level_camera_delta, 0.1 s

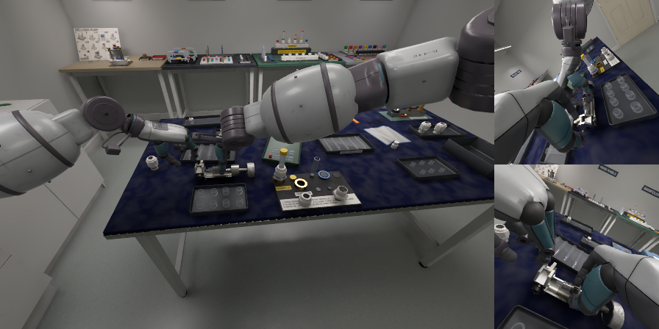R -91 453 528, -16 99 -2, -9 0 100, 12, tips 22 34 153, 23 77 154, 9 56 79. L -208 403 501, 13 97 19, -91 19 -38, 19, tips 21 -30 153, 23 -84 154, 8 -54 92. Base. Head -1 40. Camera 504, 0 65 76, 100 0 0

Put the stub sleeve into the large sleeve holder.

R500502500500500500488t504524493i503480493m500500500 L503502502504514507496t500499500i500500501m500500501 B500500500 E499500
